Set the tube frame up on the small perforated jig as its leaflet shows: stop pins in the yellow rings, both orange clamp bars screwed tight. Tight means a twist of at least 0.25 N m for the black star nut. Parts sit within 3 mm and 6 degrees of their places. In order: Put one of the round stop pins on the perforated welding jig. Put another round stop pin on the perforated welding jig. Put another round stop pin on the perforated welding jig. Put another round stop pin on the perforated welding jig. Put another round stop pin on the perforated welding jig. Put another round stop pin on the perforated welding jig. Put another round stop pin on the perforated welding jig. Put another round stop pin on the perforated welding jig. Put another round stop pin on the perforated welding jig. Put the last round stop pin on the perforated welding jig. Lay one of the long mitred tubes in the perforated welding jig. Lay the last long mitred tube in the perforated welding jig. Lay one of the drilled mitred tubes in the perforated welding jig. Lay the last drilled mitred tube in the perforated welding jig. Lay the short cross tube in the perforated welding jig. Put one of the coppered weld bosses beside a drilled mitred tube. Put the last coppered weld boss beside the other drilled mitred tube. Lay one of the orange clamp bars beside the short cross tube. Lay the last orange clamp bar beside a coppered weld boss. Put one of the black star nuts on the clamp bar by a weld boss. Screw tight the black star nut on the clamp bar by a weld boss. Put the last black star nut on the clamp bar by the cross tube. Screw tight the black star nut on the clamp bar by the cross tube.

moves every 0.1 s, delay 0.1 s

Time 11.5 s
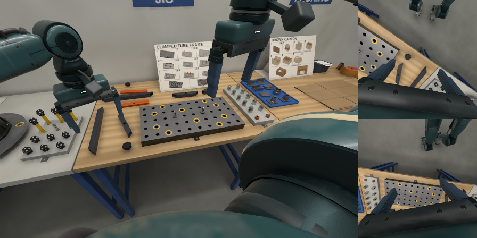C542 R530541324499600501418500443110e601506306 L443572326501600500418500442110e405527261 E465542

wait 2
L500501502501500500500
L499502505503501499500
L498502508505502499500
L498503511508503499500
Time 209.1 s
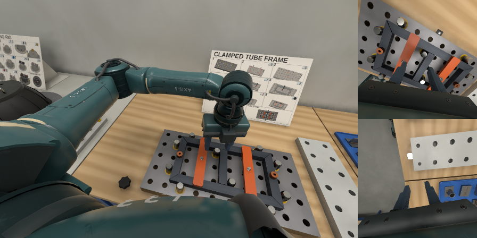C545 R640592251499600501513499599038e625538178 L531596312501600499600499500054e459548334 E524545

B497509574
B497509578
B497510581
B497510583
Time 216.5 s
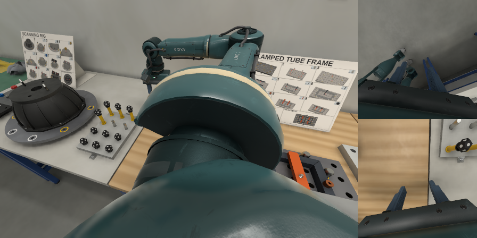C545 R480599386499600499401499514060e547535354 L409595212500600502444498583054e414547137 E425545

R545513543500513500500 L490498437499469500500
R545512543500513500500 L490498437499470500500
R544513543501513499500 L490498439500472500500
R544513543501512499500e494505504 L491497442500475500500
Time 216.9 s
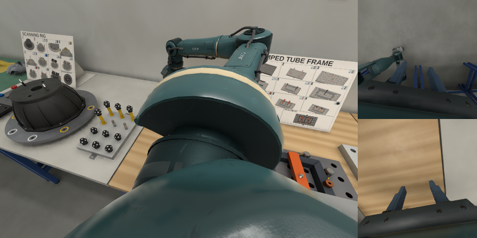C545 R500605404499600499406499533060e551534352 L404594185499600501414499550054e432545115 E425545

R544513542501511499500e489508507 L492498447499479499500
R541512540501510500500e484508510 L493498456499485500500
R537512537500508500500e477509512 L494499465499490500500
R530511531500506500500 L496499474499494500500
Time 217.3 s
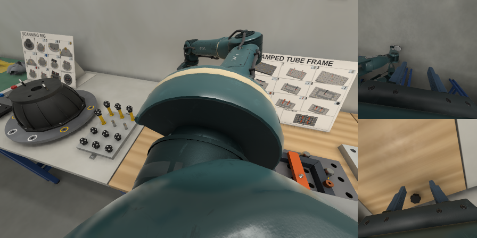C545 R519610422499600500412500548060e546537355 L401593163499600500402499521054e449541104 E425545

R523510523500504499500 L498500483500496500500
R514510514 L498500491
R506510508
R501507503501500500500
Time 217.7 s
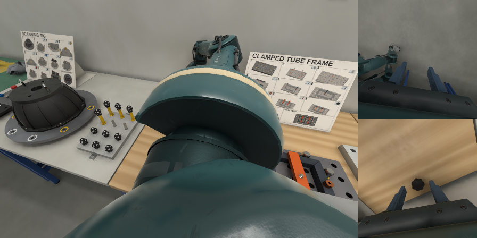C545 R529614431500600499416500554060e534541360 L400592155499600500401499514054e455539102 E425545

hold
R500500500
hold
hold
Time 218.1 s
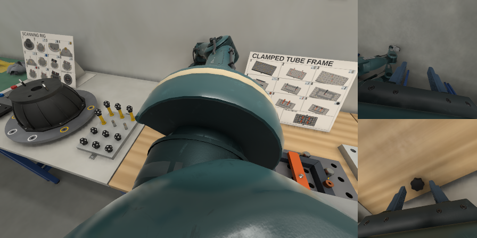C545 R530616433499600500416500554060e533541360 L400593155499600500401499515054e454539102 E425545

hold
hold
R501508500
R502516500
R502517500
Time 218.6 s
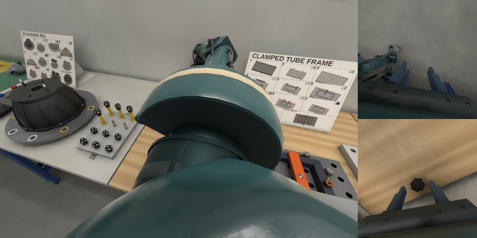C545 R530618433500600500416500554060e532542361 L400593155499600500401499515054e454539102 E425545

R501513500
R500507500
hold
hold
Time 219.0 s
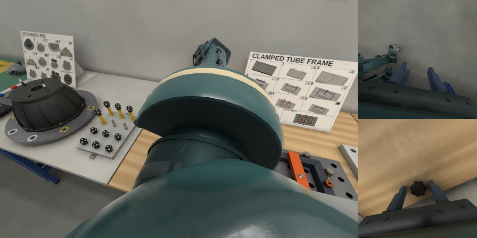C545 R530623433500600500416499554060e527543362 L400593155499600500401499515054e454539102 E425545

R500500500500500500460
R500500500500500500460
R500500500500500500460
R500500500500500500460
R500500500500500500460
